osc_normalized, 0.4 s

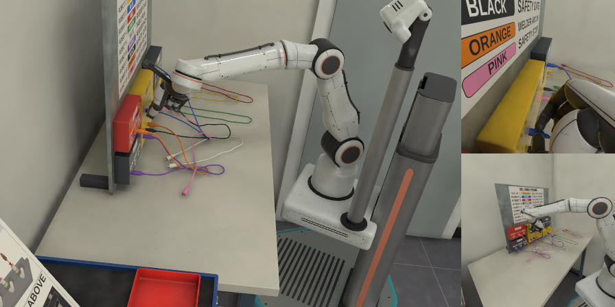R 650 294 143, 46 15 -88, 30 -95 0, 0, tips 22 53 154, 26 79 157, 9 64 89, -14 61 79, -32 59 72. Base. Camera -102 1474 918, 30 -78 -55, -90 -42 11

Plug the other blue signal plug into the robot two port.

[-0.031, -0.011, -0.001, 0.000, 0.000, 0.000, 1.00, -0.037, -0.143, 0.079, -0.033, 0.154, 0.096, 0.000, 0.000, 0.000, 0.000, 0.000, 0.000, 0.000, 0.000, 0.000, 0.002, 0.001, 0.001]
